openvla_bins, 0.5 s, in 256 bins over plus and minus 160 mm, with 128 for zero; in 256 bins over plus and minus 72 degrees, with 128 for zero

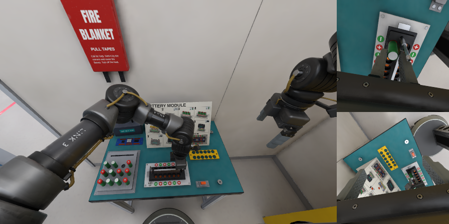R 344 64 419, 0 71 70, -25 68 -69, 110. L 53 278 632, 0 71 70, 6 70 -71, 25. Base. Head -2 45. Camera 715, 0 -71 -70

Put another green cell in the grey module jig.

128 128 128 128 128 128 255 77 101 95 128 128 128 73 128 128 128 128 128
